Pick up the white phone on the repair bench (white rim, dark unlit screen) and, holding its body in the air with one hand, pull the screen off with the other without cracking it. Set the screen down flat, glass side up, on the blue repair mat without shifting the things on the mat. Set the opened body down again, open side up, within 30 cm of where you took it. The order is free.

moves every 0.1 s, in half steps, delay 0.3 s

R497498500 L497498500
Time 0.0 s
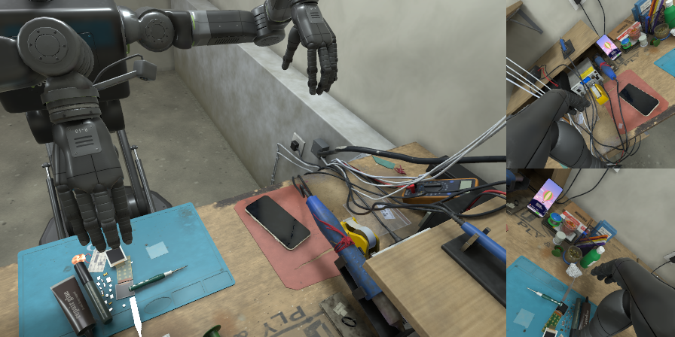C541 R460595330500600500547500412096t515488623i521606624m504606625r487607622l472604602e372560331 L535574413500600500453500588096t515512623i521394624m504394625r487393622l472396602e519574495

hold
Li501500500r500511501l500502501
Li502500500m501500500r500542494l502524507
Li502500500m502500500r502563467l506554496
Lr503551448l507561468
Ll505539455
Ll501511465
Ll500499484
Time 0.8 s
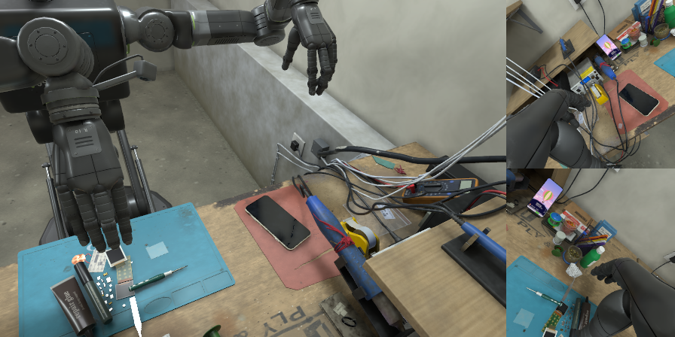C541 R460595330500600500547500412096t515488623i521606624m504606625r487607622l472604602e372560332 L535574413500600500453500588096t515512623i523395624m505394625r488437614l474423609e519574495

Lr500499495l500499494
Ll501500497
L497502500500504500500
L499512499501510501500r500500499
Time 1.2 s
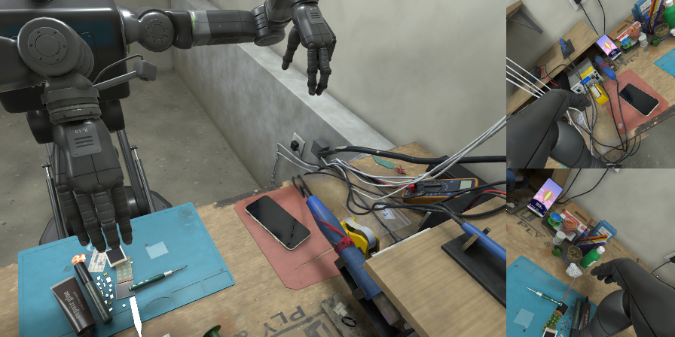C541 R460595330500600500547500412096t515488623i521606624m504606625r487607622l472604602e372560332 L535574413500600500453500588096t515512623i523394624m506394625r490460570l478461562e519574495

L500526494506516503500
L500536489507522504500e503518494
L498544484506528505500e505528486
L495552479506534505500e507534481
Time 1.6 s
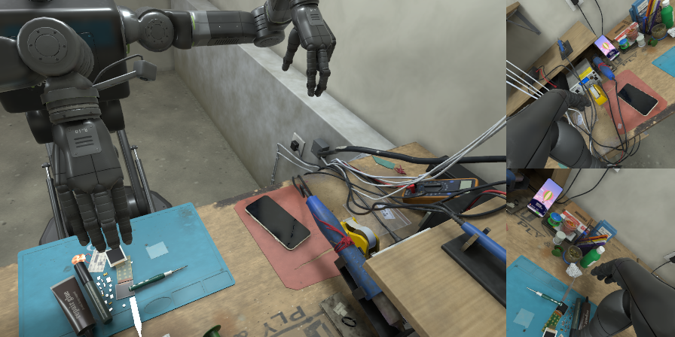C541 R460595330500600500547500412096t515488623i521606624m504606625r487607622l472604602e372560332 L535575413499600501456499590096t515512623i523394624m506394625r490460566l479461560e519575495

L492558473504540504500e506532479
L488566466503546506500e506536476
L483568462502548504500
L479568458500550503500e507532466
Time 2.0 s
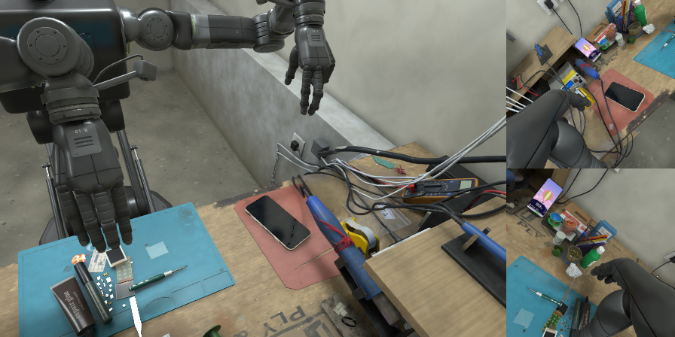C541 R460595330500600500547500412096t515488623i521606624m504606625r487607622l472604602e372560331 L535584410496600506474493596096t515512623i523394624m506394625r490460566l479461560e520579493

L473566453497554503500e509530459
L470562450496554502500e509524459
L467560450494552500500e507522457
L466556452494548500500e506516459
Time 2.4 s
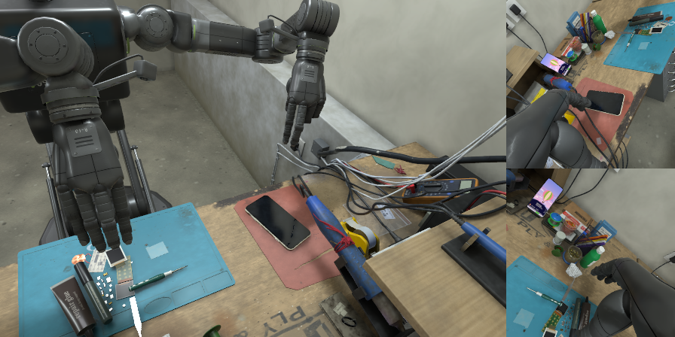C541 R460595330500600500547500412096t515488623i521606624m504606625r487607622l472604602e372560331 L532599403496599509509491599096t515512623i523394624m506394625r490460566l479461560e521586487

L466550454492546500500e506510462
L466542460493542499500e505510463
L471536464491536497500e505508466
L474528470493530499500e503504470
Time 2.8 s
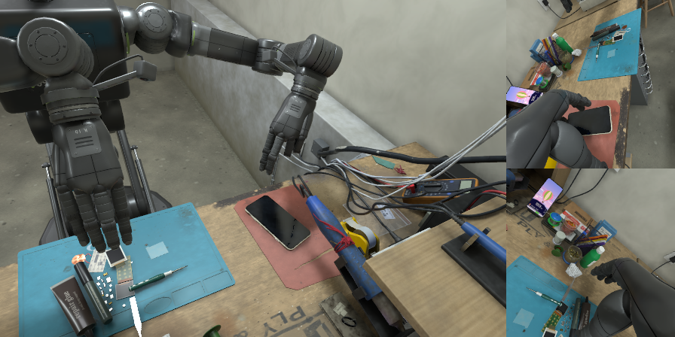C541 R460595330500600500547500412096t515488623i521606624m504606625r487607622l472604602e372560332 L526612392498600507545494589096t515512623i523394624m506394625r490460566l479461560e523591477

L480520478494522497500e502502477
L485512486496516499500e501502484
R497498503 L490506493e501502490
L494500497500504500500
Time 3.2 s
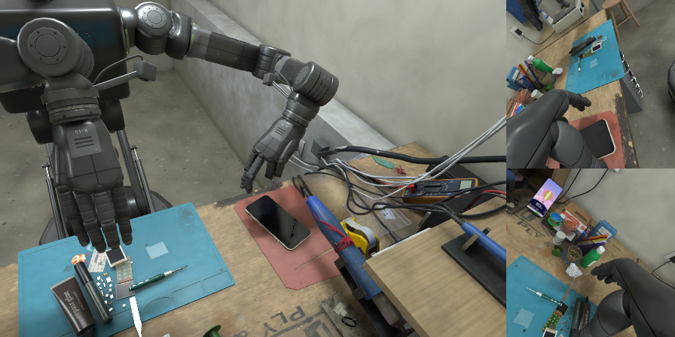C541 R460595330500600500547500412096t515488623i521606624m504606625r487607622l472604602e372560332 L520621384500600503568498574096t515512623i523394624m506394625r490460566l479461560e524592470

hold
hold
hold
hold
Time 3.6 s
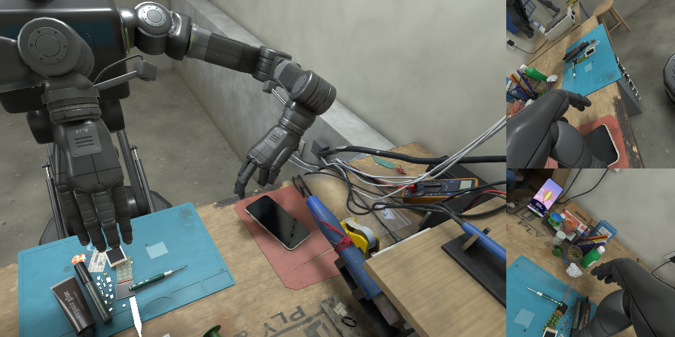C541 R460595331500600500547500412096t515488623i521606624m504606625r487607622l472604602e372560332 L518623382500600501573499568096t515512623i523394624m506394625r490460566l479461560e524592468

hold
L496496502
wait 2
L499496501i501502501
L501500499t500494501i500509501m500506500
L505504494t500489501i500514501m500512500
L508512491t500489501i500512500m500512500
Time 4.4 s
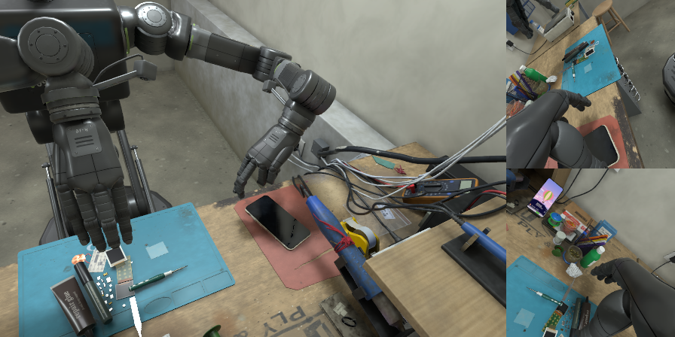C541 R460595331500600500547500412096t515488623i521606624m504606625r487607622l472604602e372560332 L518623382500600501573499568096t515512623i523394624m506394625r490460566l479461560e524592468

L514516488t500488500i500509500m500512500
L515520487t500494500i500504500m500505500
L515520484t500495500i500503500m500505500
L514520485t500495500i500502500l500500499
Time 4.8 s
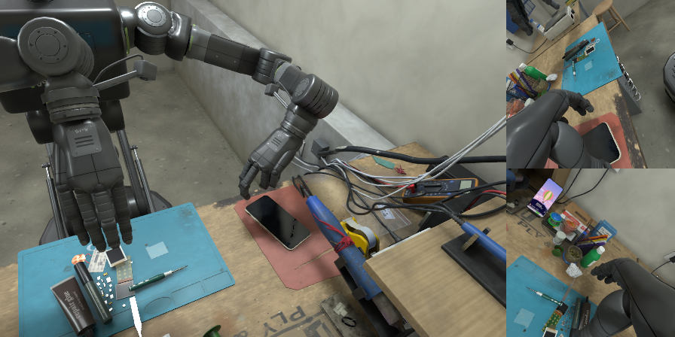C541 R460595331500600500547500412096t515488623i521606624m504606625r487607622l472604602e372560332 L521625380500600501573499568076t515499624i523410625m506407625r490460566l479461560e524594466

L510518487t500488500i500506500m500506500r500500497l500500498
L508516491t500497500i500501500m500501500r500500499l500500499
L504514493t500502500i500498500l500500501
L501510496r500500501l500500501
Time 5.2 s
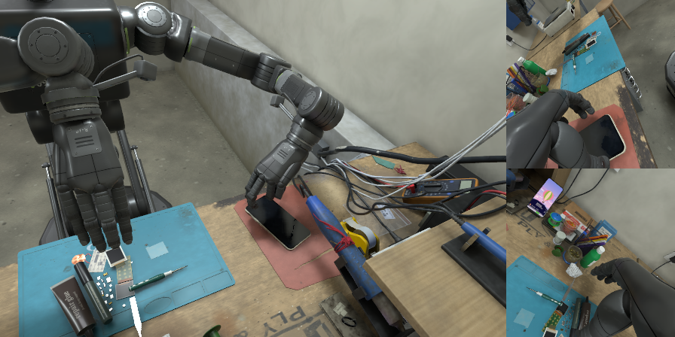C541 R460595331500600500547500412096t515488623i521606624m504606625r487607622l472604602e372560332 L524629377500600501573499568066t515493624i523413626m506412625r490460566l479461560e523596463

L500506497r500500501
L500502500
Lt500501500
hold
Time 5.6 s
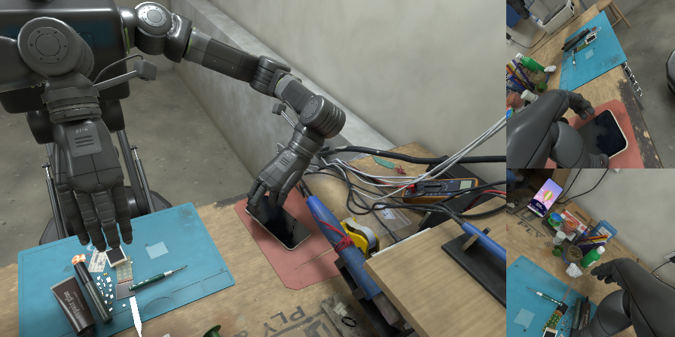C541 R460595331500600500547500412096t515488623i521606624m504606625r487607622l472604602e372560332 L525633376500600501573499568065t515493624i523413626m506413625r490460566l479461560e523597461

hold
L497498500
L496502499
L494504500
L494504500
L494504500
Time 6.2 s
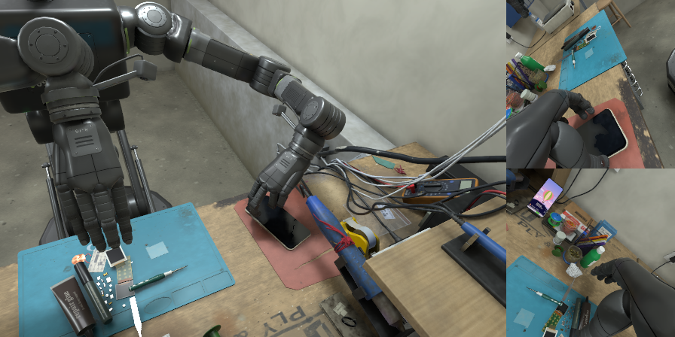C541 R460595331500600500547500412096t515488623i521606624m504606625r487607622l472604602e372560332 L525633375500600501573499568066t515494624i523413626m506413625r490460566l479461560e523597461

L494504500
L494506500
L497506500
L497506500
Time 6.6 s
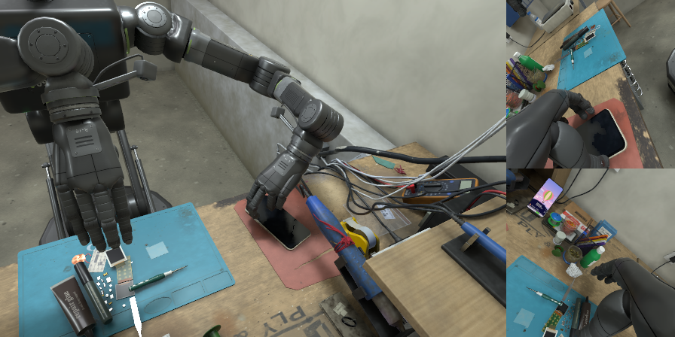C541 R460595331500600500547500412096t515488623i521606624m504606625r487607622l472604602e372560332 L524635375500600501573499568066t515494624i523413626m506413625r490460566l479461560e523598461

L497506500
L497508500
L499508501
L499506501
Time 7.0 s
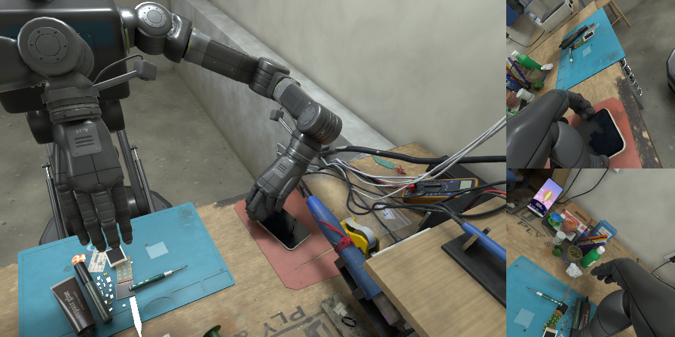C541 R460595331500600500547500412096t515488623i521606624m504606625r487607622l472604602e372560332 L524637375500600501573499568066t515494624i523413626m506413625r490460566l479461560e523598461

L499496501m501500500
Li500501500
hold
Lm500501500
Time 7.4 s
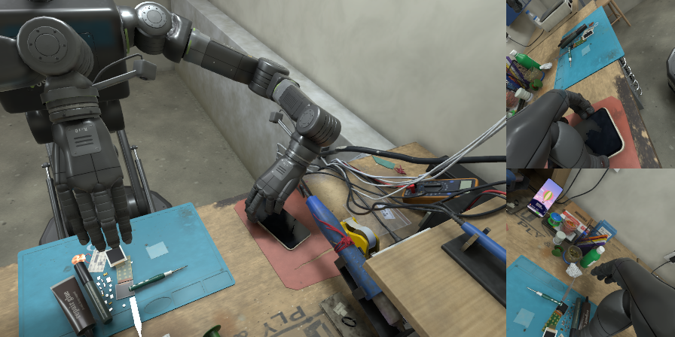C541 R460595331500600500547500412096t515488623i521606624m504606625r487607622l472604602e372560332 L524638375501600501573499568067t515494624i523412626m506412625r490460566l479461560e522599461

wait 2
Lt500491500i500504500m500504500r500500499l500500499
L497498500i500503500r500500498l500499498
Li500503500r500500497
Lt500493500i500504500m500505500l500499498
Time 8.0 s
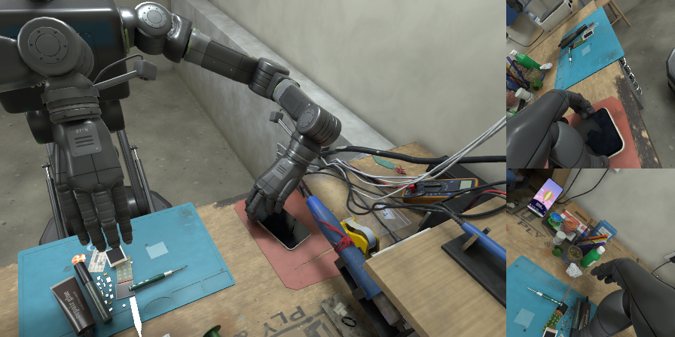C541 R460595331500600500547500412096t515488623i521606624m504606625r487607622l472604602e372560332 L524637375500600501573499568067t515494624i523412625m507412625r490460566l479461560e522599461

Li500505500
Lt501494500
Lt501493499i500504500m500505499r500499499
Lt501492499i500504500l501500499
Lt501490499m500506499r500499498
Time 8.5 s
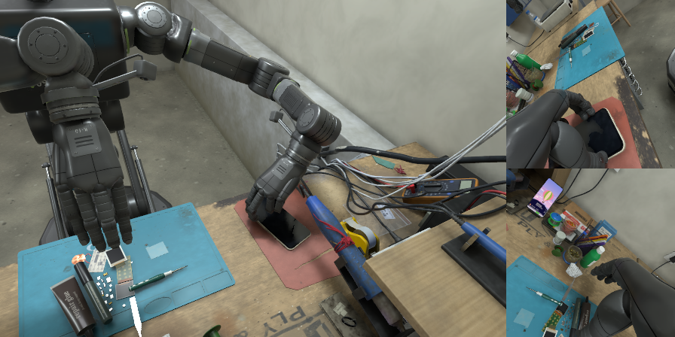C541 R460595331500600500547500412096t515488623i521606624m504606625r487607622l472604602e372560332 L524637375500600501573499568057t515488624i524417625m507415625r490459562l478460557e522599461

hold
Lt501488499i499505500m499507499l500500499
Lt501487499r499500499l500500498
Lt501485499i499506500m499508499r499500498
hold
L497500500t501483498i500507500m500509499
hold
Rr500499500 Lt501481497i500508499m500511498r500499499l500499499
Ri501500500m501500500r500480501l501492504 Lt501480497r500499498
Ri502500500m502500500r501448487l503463506 Lt502478497i499508499m500512498l500499499
Ri502500500r502437457l507439486
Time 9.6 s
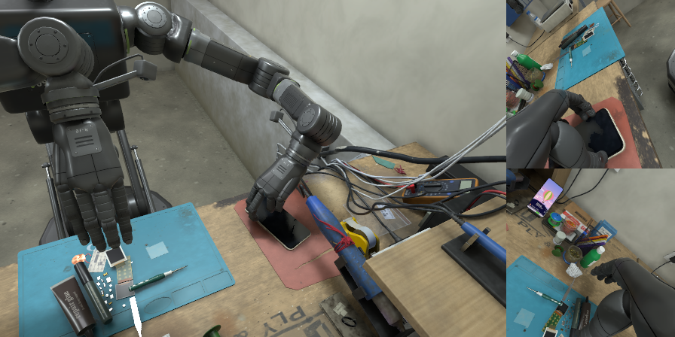C541 R460595331500600500547500412096t515488623i521606624m504606625r487607622l472604602e372560332 L524637375500600501573499568056t515488625i523418626m506415625r490459559l479460554e522599461

Rr502458447l506447460 Lt502476496i499509499m500513498r500499499l500500499
Rr502486461l505473456 Lt502475495r500499499
Rr501499487l501496474
Rr500500498l500500491
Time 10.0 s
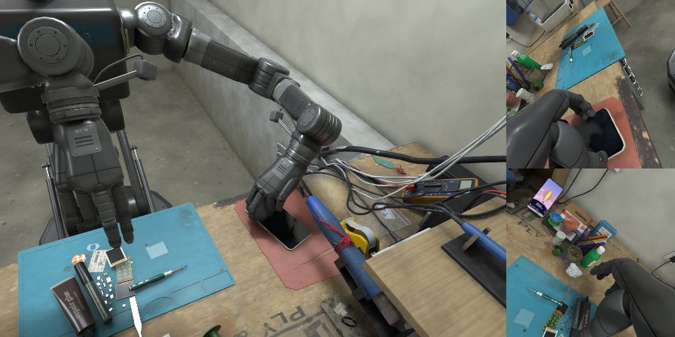C541 R460595331500600500547500412096t515488623i523605624m506606625r489544594l476552600e372560332 L524637375500600501573499568056t515488625i523419625m506416625r490458558l478459553e522599461

R496498499t500502501i500494501m500497500r500500497l500501494 L496498502t502471494i499511499m499515497r500500499l501499499
R483496495500498492500t500508501i500489501m500492500 L493486499t502470494i499512499
R470496488499494480500t500511501i501486501m500488500 L487472496t502469493m500516496l501500500
R457496482501490470500t500512501i501488500m500488500 L470458488499498501500t503468493i499514498m500516496r500500501
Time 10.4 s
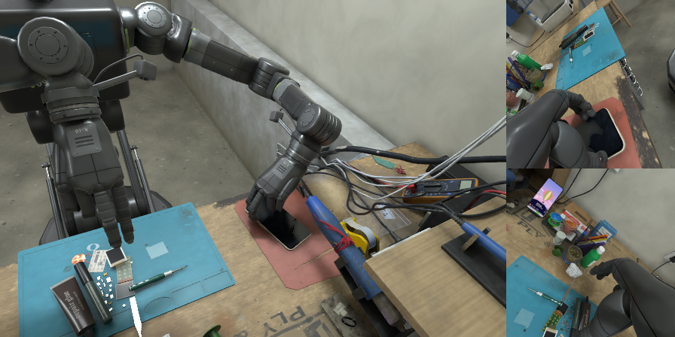C541 R460595331500600500547500412096t515488623i523605624m506606625r490540570l479539563e372560332 L524637375500600501573499568056t515488624i523419625m506416625r490457557l478459552e522599461

R454496479502490466500t500511500i500496500m500489500 L451454482497498506500m500517496
R454496482500490465500t500505500i500497500m500495500 L435454469493496516500t504467492i499515498m499518496
R458496483500488465500t500504500m501496500 L428458460491494524500t504465492
R461496483500488465500t500507500i500495500m500497500r500500499 L425462454490492531500t504464491i499516498m499519496r500500499
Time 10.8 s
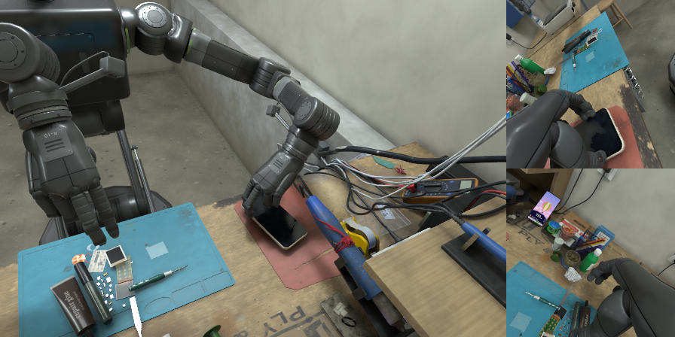C541 R455595328515599500551493414076t515500625i524589626m506593625r490540566l479539559e362563328 L520632373499600501573500569055t514487624i524419626m507416625r490457557l479458552e523598461

R461498483502488463500t500502500i500499500m500498500r500501500 L429464453487492534500
R461498483500488462500t500507500i500497500m500496500r500500499 L435464452487490534500t505462490i499517498m499520495
R463498484499488463500t500498500i500502500m500501500r500500501 L439466457488490536500e489522479
R464498486499488463500m500501500 L442464457488492536500e489522479
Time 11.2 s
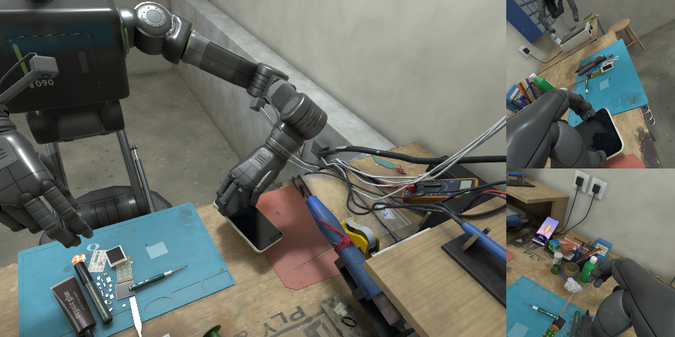C541 R448594324539592503554479418064t515508625i524586626m506587625r490540566l479539559e341572326 L505624365481598494568517571055t513487625i524419626m507416626r490457557l479459552e522600456

R466496484502488463500i500502500 L446464458487492534500
R466498484502488463500 L449464458487490534500t505461489i499517497r500499499l500500499
R467498485500490462500r500500499 L451462459487490537500
R468498487499490463500 L452460460488490536500
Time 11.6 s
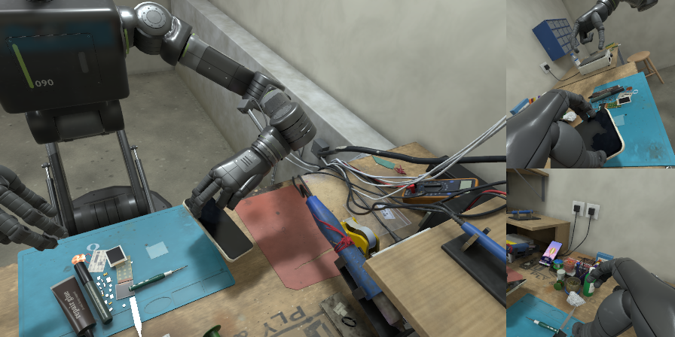C541 R441593321562578507553465423065t515507625i524587626m506587625r490540567l479539559e323582330 L492616355458589484556539573055t513487625i524419626m506416626r490457557l479459552e520605452

R468496487500488465500 L454458462487490534500
R470494485500488465500 L455454463487490534500
R471494487500488462500 L454450465487492534500
R476490488500488462500 L454442465487492534500
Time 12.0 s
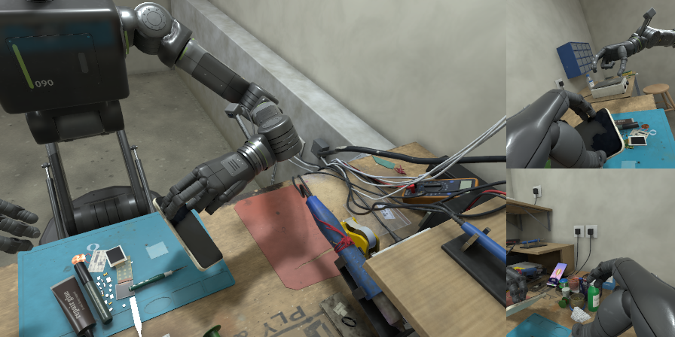C541 R435592317579560512548451427066t515507625i524587626m506587625r490540566l479539559e309589336 L481608345438574474538558572054t513487625i524419626m506416626r490457556l478459551e516612447

R481486491502488463500 L454436465488492536500e475522471
R496482499499488463500 L458428469487490534500e478516471
R513482507499488463500 L462422473487492532500e479512470
R524484512500488462500e544556500 L468426481489494526500
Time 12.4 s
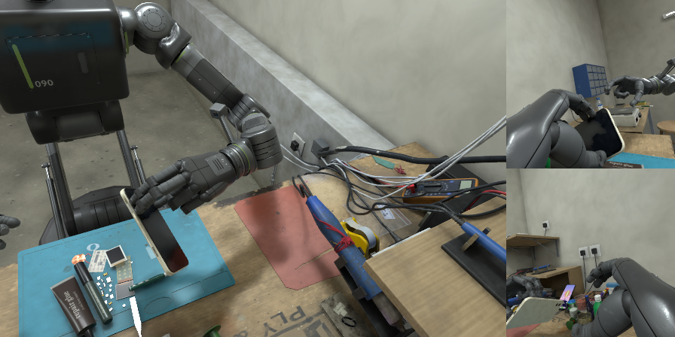C541 R430590314591537520540439431066t515507625i524587626m506587625r490540566l479539559e303596342 L471597337424553464517571568054t513487625i524419626m506416626r490457556l478459551e511618441

R529486513502488463500e548554499 L477436487493494519500
R530490515500490465500e555554500 L484454493496496510500
R530492517500490465500 L491468497
R533488517499488463500 L496480502
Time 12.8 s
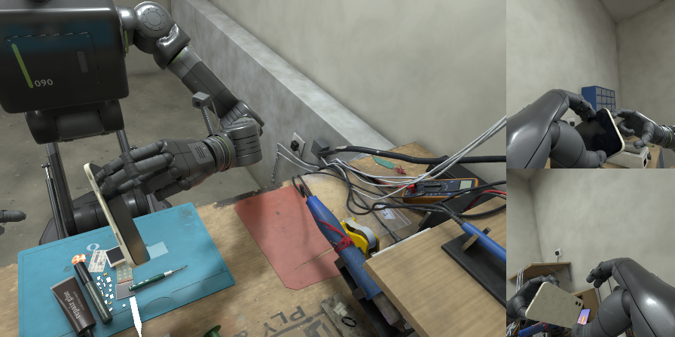C541 R433586316595512528528430434066t515507625i524587626m506587625r490540566l479539559e307606344 L463581331417534456498577563054t513487625i524419626m506416626r490457556l478459551e507620435

R536490517500488465500
R539488520500488465500
R539488520500490467500
R539488520501494479500
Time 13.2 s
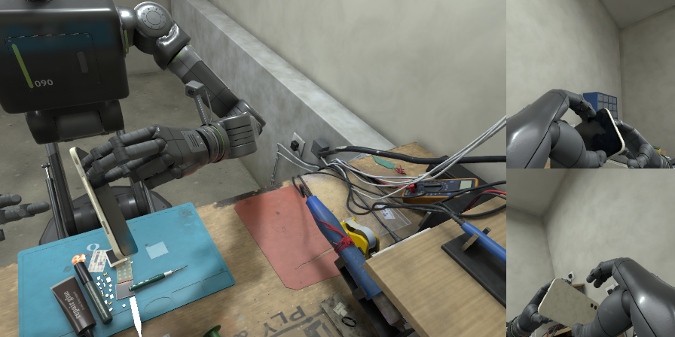C541 R439584319592488536515424436066t515507625i524587626m506587625r490540566l479539559e319617344 L461575330416531455495578563054t513487625i524419626m506416626r490457556l478459551e507618433

R536486520500496489500
R529486519
R523488513
R512494508
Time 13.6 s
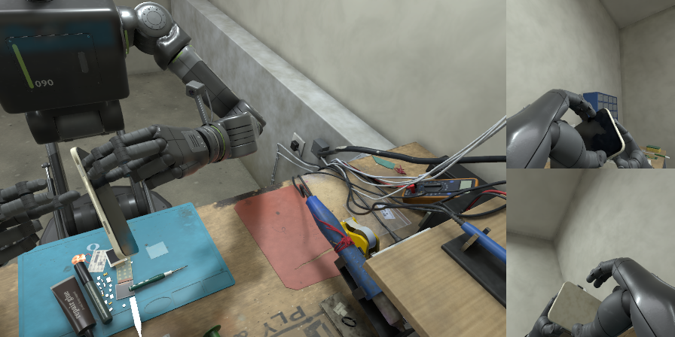C541 R448581323586470541504423436066t515507625i524587626m506587625r490540566l479539559e334624344 L461576330416531455495578563054t513487625i524419626m506416626r490457556l478459551e507618433

hold
R499498501
hold
hold
